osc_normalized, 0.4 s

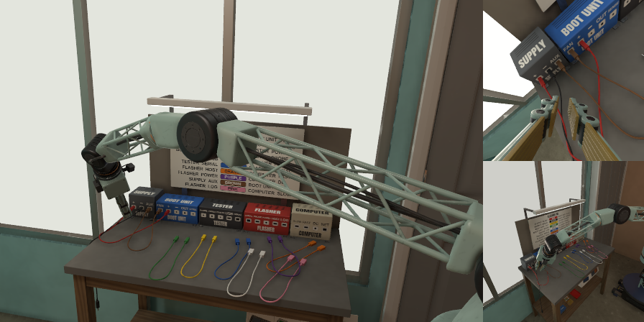R 1047 -648 94, 7 -53 -84, -66 61 -44, 22. Camera 386 554 694, 16 -94 -28, -98 -18 4

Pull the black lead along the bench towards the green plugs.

[0.187, 0.194, -0.025, 0.095, -0.287, -0.328, 0.75]
